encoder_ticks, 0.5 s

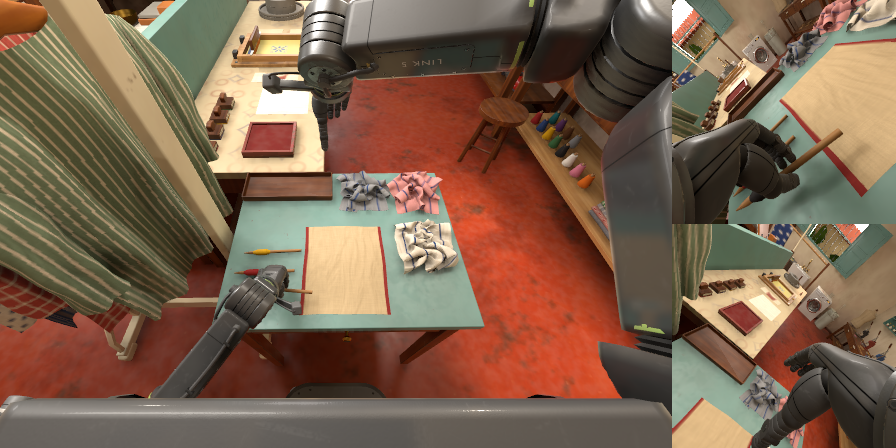R joints 115 13 -109 91 -103 69 -98, 568 21 1193, 0 0 -100, 100 0 0, 81, tips 13 -10 103, 18 89 104, 3 90 105, -11 90 102, -24 88 86. L joints -11 23 -28 120 -6 -68 35, 384 138 852, 0 0 -100, -100 4 0, 12, tips 12 -25 104, 21 -49 106, 5 -50 105, -9 -35 47, -18 -35 43. Torso joints 840. Base. Head 0 54. Camera 126 1 1499, 58 0 -81, 0 -100 0
3357,2201,808,3085,877,2833,934,81,13,-10,103,18,89,104,3,90,105,-11,90,102,-24,88,86,1925,2305,1730,3412,1974,1277,2448,12,12,-25,104,21,-49,106,5,-50,105,-9,-35,47,-18,-35,43,840,0,0,2048,2048,2668

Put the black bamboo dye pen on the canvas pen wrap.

3357,2201,808,3085,877,2833,934,81,13,-10,103,18,89,104,3,90,105,-11,90,102,-24,88,86,1985,2161,1643,3338,1854,1219,2474,0,14,-38,101,19,-41,104,5,-44,103,-9,-35,47,-18,-35,43,839,0,0,2048,2050,2667
